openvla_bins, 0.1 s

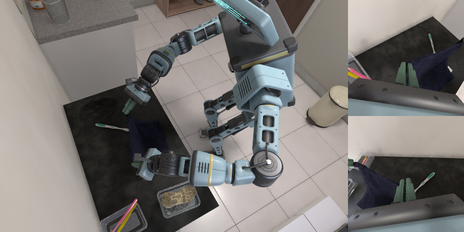R -222 -24 1011, -57 80 19, -74 -60 30, 3. L -157 194 891, -68 13 72, 37 -78 50, 5. Camera 1796, 7 -52 -85

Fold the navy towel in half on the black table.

128 128 128 128 128 128 0 128 128 128 128 128 128 13
